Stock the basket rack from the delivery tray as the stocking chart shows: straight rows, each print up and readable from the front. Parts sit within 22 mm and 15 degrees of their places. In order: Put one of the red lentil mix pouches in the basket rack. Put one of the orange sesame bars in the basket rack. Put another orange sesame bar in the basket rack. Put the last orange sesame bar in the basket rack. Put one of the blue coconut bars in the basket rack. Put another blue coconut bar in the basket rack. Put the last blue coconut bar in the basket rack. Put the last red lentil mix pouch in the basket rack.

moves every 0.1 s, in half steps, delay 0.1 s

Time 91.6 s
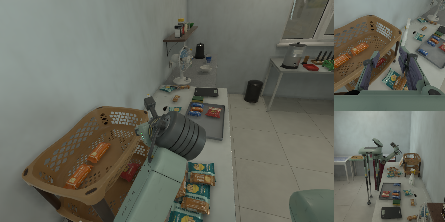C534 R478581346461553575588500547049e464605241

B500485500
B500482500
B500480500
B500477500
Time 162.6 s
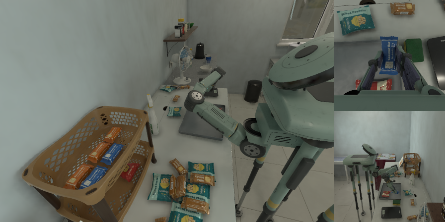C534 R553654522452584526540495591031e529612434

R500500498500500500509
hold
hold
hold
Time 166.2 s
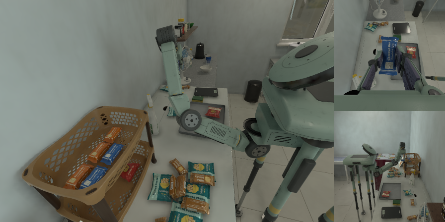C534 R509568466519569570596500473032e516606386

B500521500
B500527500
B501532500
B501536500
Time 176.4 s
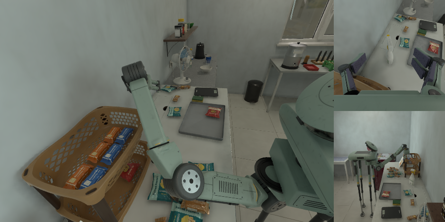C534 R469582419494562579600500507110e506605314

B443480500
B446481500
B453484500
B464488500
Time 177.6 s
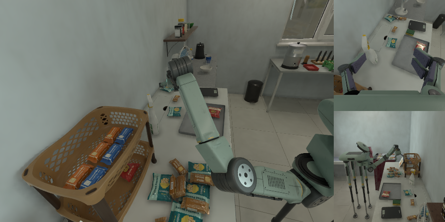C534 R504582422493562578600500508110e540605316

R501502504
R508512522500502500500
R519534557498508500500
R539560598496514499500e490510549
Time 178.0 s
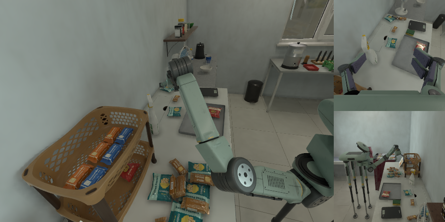C534 R504583423494562579600500508110e540606317

R563588638496518497500e488514567
R590614664495522497500e491516584
R617636675495526497500e492524598
R643654677495530497500e498528608
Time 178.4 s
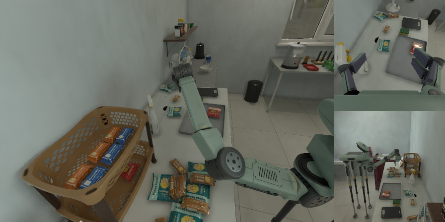C534 R516599449504564577600498496110e538608330

R666666663495532497500e506530609
R677668639493530496500e514528607
R677660610493528496500e520524598
R667646582493526496500e523524586
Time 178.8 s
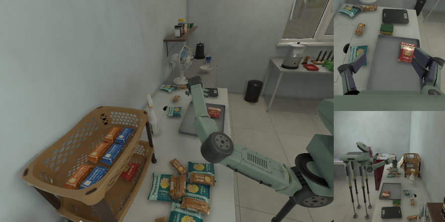C534 R547632482522568570597495475110e539614352

R638622553495520497500e521522568
R602588531496514497500e516516548
R564556515498510500500e510510529
R525522505500504500500
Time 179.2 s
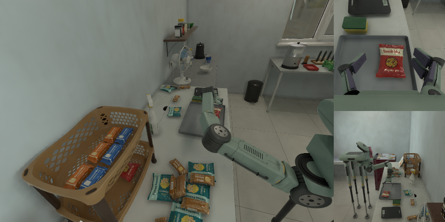C534 R576657495533570563592491461110e543618367

hold
R500498500
hold
hold
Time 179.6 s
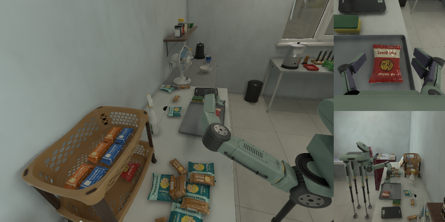C534 R579660496534570562591491460110e543619369

R500500500
R500498500
R500496500
hold
hold
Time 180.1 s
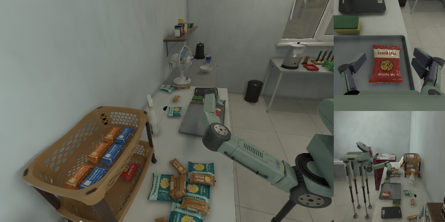C534 R579660496534570562591491460110e543619369

hold
R501520504
R504540511
R503558513
R502558511
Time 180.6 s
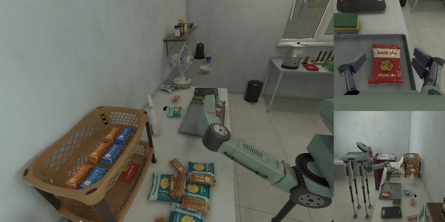C534 R580663497534570562591491459110e543620370

R501552506500502500500
R502536502
R500520500500500500500
hold
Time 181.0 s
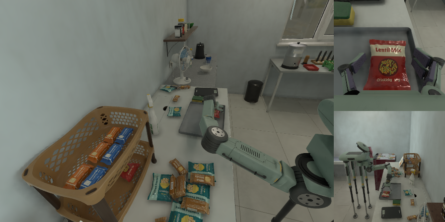C534 R580674499535570562591491459110e543626372

hold
R500500500500500500460
R500500500500500500460
R500500500500500500460
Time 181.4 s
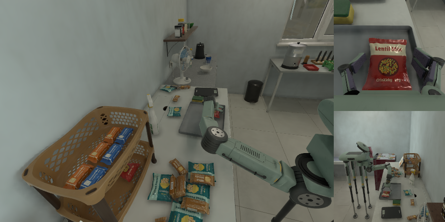C534 R580674499535570562591491459109e543626372

R500500500500500500460
R500500500500500500460
R500500500500500500461
hold
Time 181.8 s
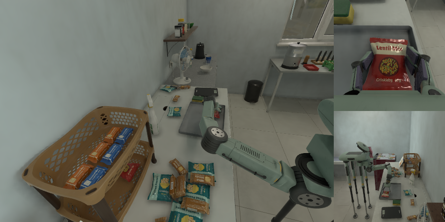C534 R580674499535570562591491459078e543626372

hold
hold
hold
hold
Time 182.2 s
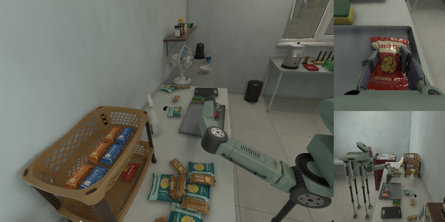C534 R580674499535570562591491459053e543626372

hold
R500498500
R500484500
R500462500
R500438500
R498424498
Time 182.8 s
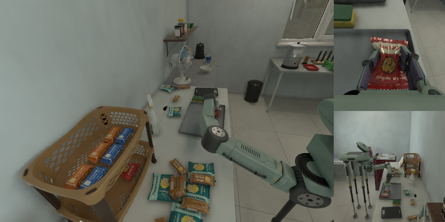C534 R580669499535570562591491459052e543624372

R497424495
R495434493
R497462495
hold
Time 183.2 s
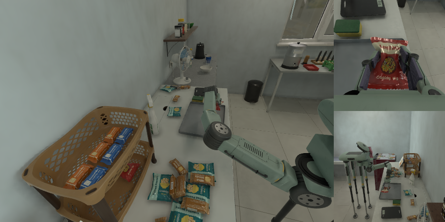C534 R579655497535570562591491459052e544618370

hold
R502500500
hold
R493496494500498500500
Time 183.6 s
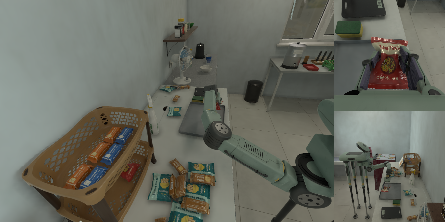C534 R579654498535570562591491459052e545618370

R471488484498490502500
R452476464497482504500e484486460
R439468438495474505500e473492435
R439466418495468505500e468498420
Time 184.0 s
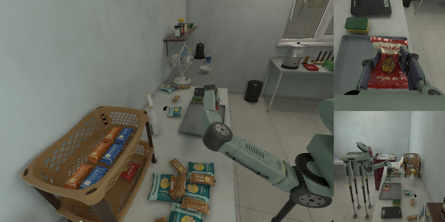C534 R573651492528572564594492467052e543615366

R442466406493464505500e468500410
R447468399493462503500e472500408
R454472398495464503500e478502412
R457476393495464503500e484502411
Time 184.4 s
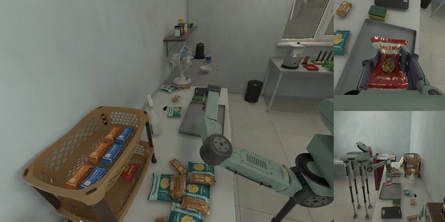C534 R561644473510575566600494492052e537615348

R459476391494464501500e489502414
R461476392494462501500e498492414
R465478393494464501500e500498420
R466478389494462501500e503500419
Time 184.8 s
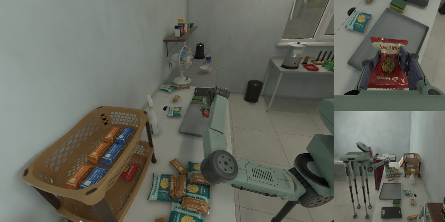C534 R553639451491576564598496519052e535615330

R466478391496464499500
R463480392496464499500
R462482390496464499500
R460484389496466501500
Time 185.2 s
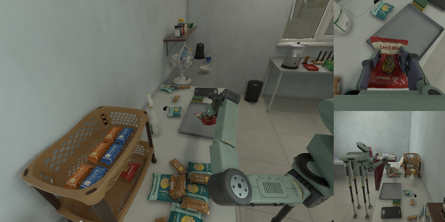C534 R546635428476577558590496543052e537614311

R458488389498466502500
R455490391500468502500
R449490389502468502500e537516412
R449492393502470502500
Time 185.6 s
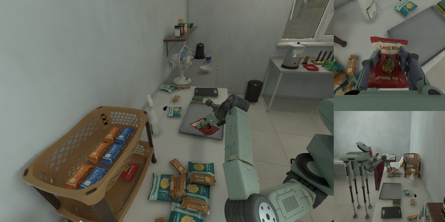C534 R537632406462577551578497563052e544612292

R446496397502470502500
R444496394503472505500
R442498396503472507500
R442500398502474509500
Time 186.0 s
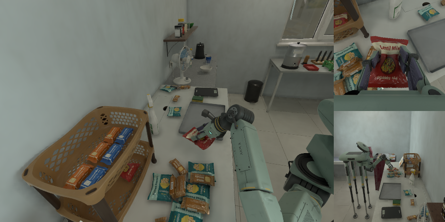C534 R526631384450574545564497577052e553618275

R439502401502476509500e557524432
R437504401504476509500e558528437
R436504403504476509500
R434506405506478511500
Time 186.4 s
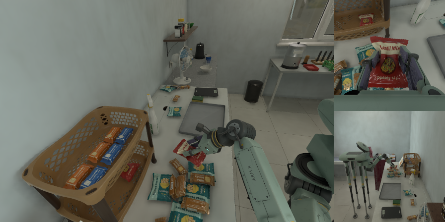C534 R514631363438569537549498587052e564624261

R430508404505478513500
R432510406503478515500
R429510408503480515500
R430510412503482515500
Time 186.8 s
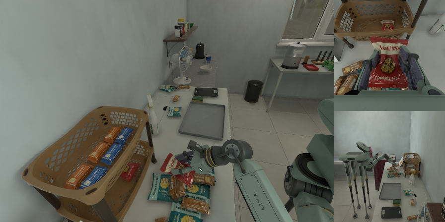C534 R500633344427562529536499593052e574633252

R442510427503484513500
R457510444502488511500
R477504471501494506500
R492502490
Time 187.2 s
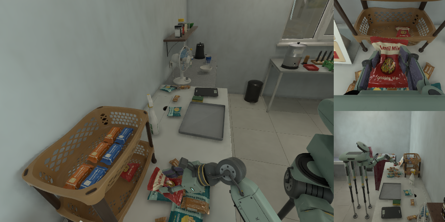C534 R489635330420555523527500596052e580641247

hold
hold
hold
hold
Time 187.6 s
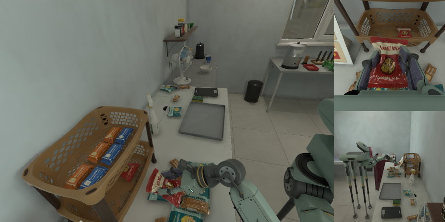C534 R489635329420555522526500596052e580642247

hold
hold
R478502508501500506500
R454502515504500511500
R441504518503500513500
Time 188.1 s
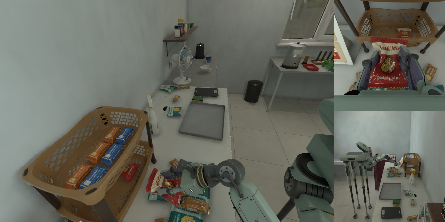C534 R487635330419554522526500596052e580642247

R443502517503500513500
R444496515504500511500
R444490513504500509500
R444488515504502509500
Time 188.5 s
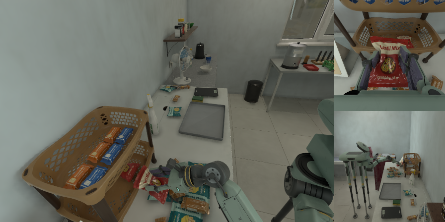C534 R475635333415546523526500596052e573646251

R446490513504502509500
R444490513502502511500
R446490513500502510500
R446492513498504512500
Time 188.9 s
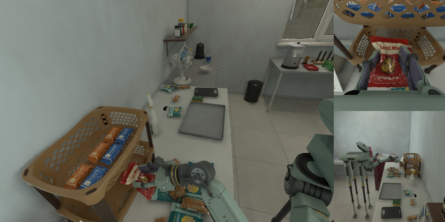C534 R464633336412541526528499596052e566647255

R446494513497504514500
R447498511495504515500
R447498511490504516500
R449502512486506518500e482502517
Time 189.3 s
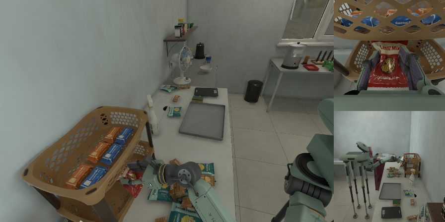C534 R452632339410534527530504595052e561649259

R450508512482506519500e485502515
R459514510476508519500e486500509
R468518508470510518500e492492507
R478520506466510515500e498488502
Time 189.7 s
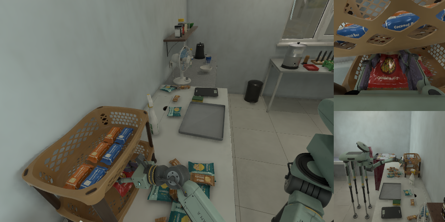C534 R442634341407526528533520592052e557649263

R485520505465510513500
R489516504465510511500
R493514503465510511500
R498510502463510511500
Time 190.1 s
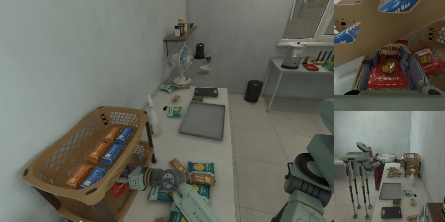C534 R438638342407524528536545581052e557646263

R500508502463512511500
R500504502463512511500
R500504502465510509500e509460498
R500504502465510509500
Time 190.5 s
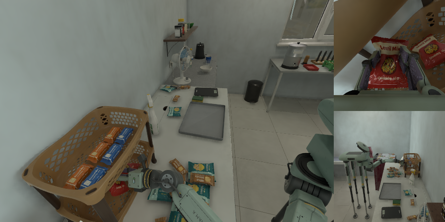C534 R438639343407524529538567563052e558640262

R500504502465512509500
R498504502463512509500e507454504
R495504503463510509500
R493506505463510511500
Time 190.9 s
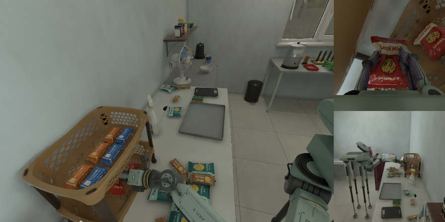C534 R438640343408526530537583541052e559631263

R489508506463512509500e499456516
R480510506464512507500e495452523
R474510507464510507500e488456530
R466516507468508506500e479478530
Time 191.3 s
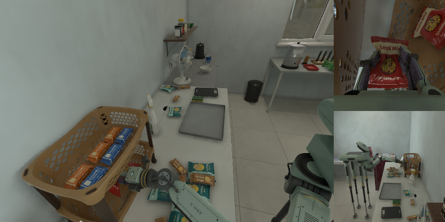C534 R435642344409528530534593515052e559622266

R461518508475506501500e473498529
R458522508486502497500e471504533
R458524508495496493500e470500537
R458522504506492489500e470504535
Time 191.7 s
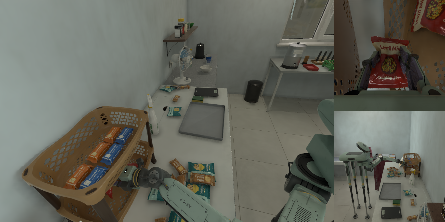C534 R427646346410532529533594497052e554620272

R460522504517488487500e471510533
R463524500526484485500e472522527
R469524502530482484500e475526523
R476522499530480484500
